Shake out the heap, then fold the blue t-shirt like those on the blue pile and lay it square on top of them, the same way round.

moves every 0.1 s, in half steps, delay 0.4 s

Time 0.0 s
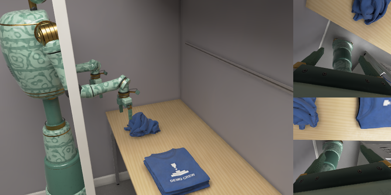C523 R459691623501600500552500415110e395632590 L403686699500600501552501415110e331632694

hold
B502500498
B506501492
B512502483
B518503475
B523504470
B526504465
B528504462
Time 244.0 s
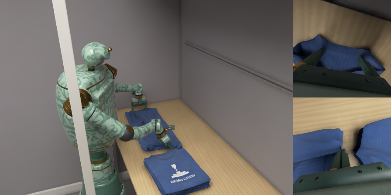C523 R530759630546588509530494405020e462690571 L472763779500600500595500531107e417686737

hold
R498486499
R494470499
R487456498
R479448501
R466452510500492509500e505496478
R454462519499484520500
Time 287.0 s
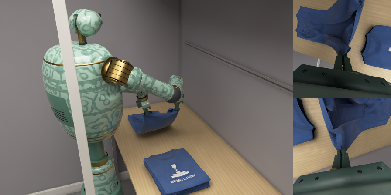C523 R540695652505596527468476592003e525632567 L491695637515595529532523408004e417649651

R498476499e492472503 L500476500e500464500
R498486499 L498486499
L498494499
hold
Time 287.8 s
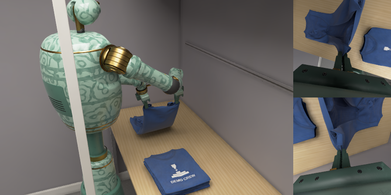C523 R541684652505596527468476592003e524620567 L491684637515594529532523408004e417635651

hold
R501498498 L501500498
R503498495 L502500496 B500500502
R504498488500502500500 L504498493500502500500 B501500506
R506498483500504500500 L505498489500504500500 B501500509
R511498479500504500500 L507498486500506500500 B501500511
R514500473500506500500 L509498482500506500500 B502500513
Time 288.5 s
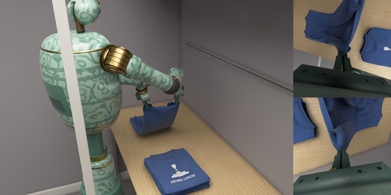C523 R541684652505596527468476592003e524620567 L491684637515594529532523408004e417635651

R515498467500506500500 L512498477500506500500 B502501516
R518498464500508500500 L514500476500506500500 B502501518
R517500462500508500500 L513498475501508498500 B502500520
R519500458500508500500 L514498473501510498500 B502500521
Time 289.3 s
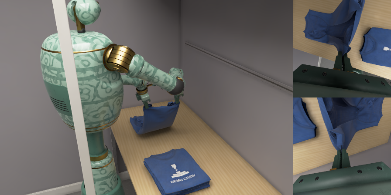C523 R541684652505596527468476592003e529621566 L491684637515594529532523408004e416634648

R520498456499508502500 L515498470500508500500 B503501523
R519498458500508500500 L514498471500508500500 B503501522
R517500462500508500500 L514500478500508500500 B502500520
R515500465500508500500 L514498478500508500500 B502500518
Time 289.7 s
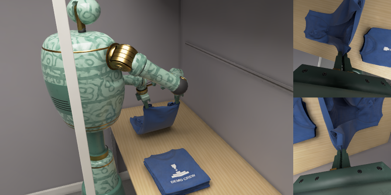C523 R541684651506596527468476592003e535620565 L491684637515595529532523408004e415633645

R515500467500508500500 L512498477500506500500 B502500517
R513500471500506500500 L510498480501506498500 B502500515
R512498477500504500500 L508498484501506498500 B501500512
R508498484500504500500 L505498489500504500500 B501501509
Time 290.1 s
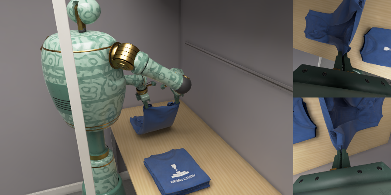C523 R541684652505596527468476592003e539619566 L491684637515595529532523408004e414632643

R504498488 L502500492 B501501506
R501498494
hold
hold
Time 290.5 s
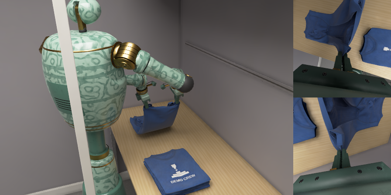C523 R541684652505596527468476592003e541618566 L491684637515594529532523408004e414632642

L500498500
hold
hold
hold
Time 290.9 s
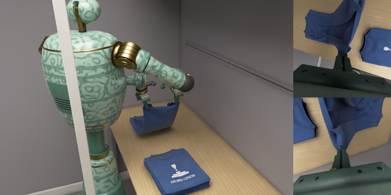C523 R540684652505596526468477592003e541618566 L491684637515595529532523408004e413632641

hold
Le503494508
Le506482519
Le510474525
hold
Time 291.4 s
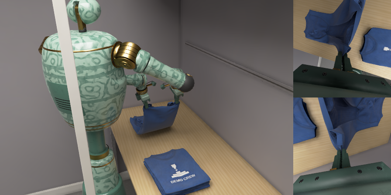C523 R540684652505596526468477592003e541618566 L491684637515595529532523408004e413632641

hold
hold
hold
B502502500
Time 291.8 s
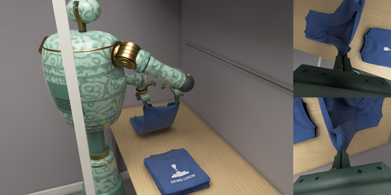C523 R541684652505596526468477592003e541618566 L491684637515594529532524408004e415628645

B506505500
B510509500
B513512500
B517515500
B520518500
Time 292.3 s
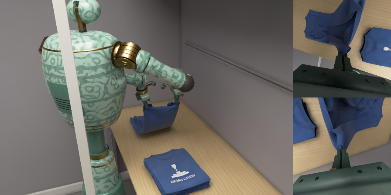C523 R540684652505596527468476592003e541618567 L491684637515594529532523408004e415628646

B523520500
B525522500
B527524500
B529526500
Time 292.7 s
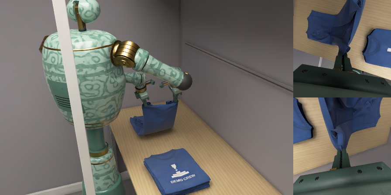C523 R538684659505596527468476592003e539618574 L489684645515594529532523408004e413628653

B530526500
B529526500
B529526500
B529526500
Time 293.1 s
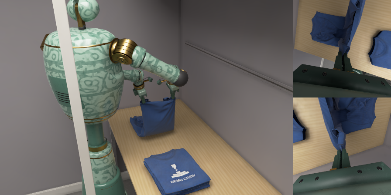C523 R534684675505596527468476592003e535618592 L485684660515594529532523408004e408628671

B527524500
B525522500
B523521500
B520518500
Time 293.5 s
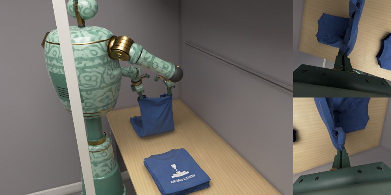C523 R531684689505596526468477592003e532618604 L481684675515595529532523408004e405628683

B517515500
B514512500
B510509500
B506505500
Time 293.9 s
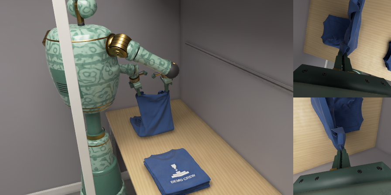C523 R526684705505596526468477592003e527618621 L477684690515595529532523408004e400628700

hold
hold
hold
hold
